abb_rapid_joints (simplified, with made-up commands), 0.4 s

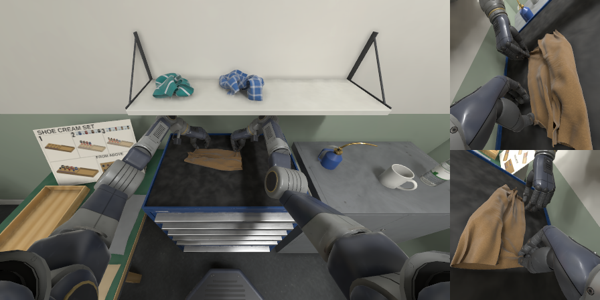R joints -7 66 18 24 21 -78 -72, 671 -60 981, -3 5 -100, 37 93 3, 0, tips 14 39 125, 20 52 126, 3 47 125, -12 47 122, -27 49 109. L joints 14 69 -50 27 84 -70 -80, 686 126 988, 13 -3 -99, -24 97 -6, 29, tips 15 -25 124, 21 -68 125, 4 -69 126, -12 -69 121, -28 -71 109. Torso joints 687. Base. Head 0 46. Camera 117 1 1549, 70 0 -72, 0 -100 0
T_ROB_R: MoveAbsJ [-6.7,66.4,18.1,24.0,21.3,-78.2,-72.1], v10, fine, tool0;
T_ROB_R: g_MoveTo 0.0;
T_ROB_R: Set_thumb [14.2,39.3,125.0];
T_ROB_R: Set_index [20.5,51.9,126.0];
T_ROB_R: Set_middle [3.1,46.9,125.1];
T_ROB_R: Set_ring [-12.5,46.8,121.8];
T_ROB_R: Set_little [-27.2,48.9,109.2];
T_ROB_L: MoveAbsJ [14.1,69.2,-49.7,27.0,83.6,-69.6,-80.1], v10, fine, tool0;
T_ROB_L: g_MoveTo 28.6;
T_ROB_L: Set_thumb [15.1,-25.0,124.3];
T_ROB_L: Set_index [20.7,-68.5,125.3];
T_ROB_L: Set_middle [4.2,-68.9,125.7];
T_ROB_L: Set_ring [-12.2,-69.3,121.4];
T_ROB_L: Set_little [-27.9,-71.0,109.3];
Set_torso [687.0];
Set_base [0.0,0.0,0.0];
Set_head [0.1,45.7];

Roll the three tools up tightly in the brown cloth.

T_ROB_R: MoveAbsJ [-6.8,66.2,18.1,24.3,21.3,-78.4,-72.1], v10, fine, tool0;
T_ROB_R: Set_thumb [16.7,60.0,116.8];
T_ROB_R: Set_index [19.6,37.8,120.1];
T_ROB_R: Set_middle [4.0,42.6,122.9];
T_ROB_R: Set_ring [-12.5,47.0,121.8];
T_ROB_R: Set_little [-27.6,49.6,109.2];
T_ROB_L: MoveAbsJ [11.1,70.7,-50.4,21.7,82.5,-69.8,-82.5], v60, fine, tool0;
T_ROB_L: g_MoveTo 28.8;
T_ROB_L: Set_thumb [15.2,-24.9,124.3];
T_ROB_L: Set_index [20.7,-69.0,125.4];
T_ROB_L: Set_middle [4.2,-68.8,125.7];
T_ROB_L: Set_ring [-12.7,-69.4,121.4];
T_ROB_L: Set_little [-27.9,-71.2,109.3];
Set_base [0.2,0.0,0.0];
